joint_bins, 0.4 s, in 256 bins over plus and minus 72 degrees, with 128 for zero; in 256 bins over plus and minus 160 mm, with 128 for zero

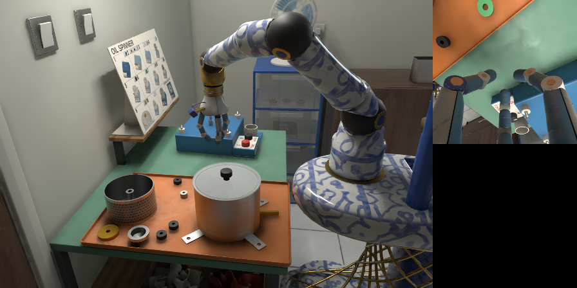R joints -43 46 -76 109 49 67 13, 479 -81 125, 0 -1 -100, 43 -90 1, 31, tips 0 -23 147, 20 12 147, -20 12 147. Torso joints 451. Base. Camera 280 899 594, 18 -88 -44, -98 -18 -4

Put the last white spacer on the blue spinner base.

116 139 136 119 137 127 148 54 128 128 128 128 128 128 128 128 128 129 128 128 128
